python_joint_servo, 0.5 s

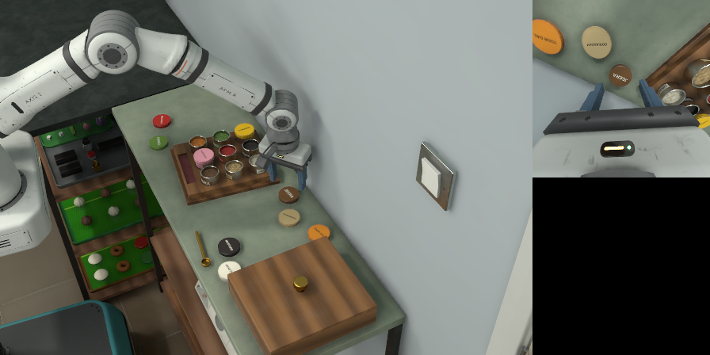R joints 15 55 73 6 50 -62, 718 -159 56, 7 7 -100, -68 73 0, 64. Torso joints 544. Base. Camera 319 -1281 1186, 22 70 -68, 94 -33 -4
arm.servo_j([0.264, 0.956, 1.270, 0.111, 0.867, -1.088])
arm.gripper.move(0.064)
torso.move(0.544)
base.move(0.000, 0.000, 0.000)

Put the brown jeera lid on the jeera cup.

arm.servo_j([0.266, 0.977, 1.273, 0.112, 0.832, -1.092])
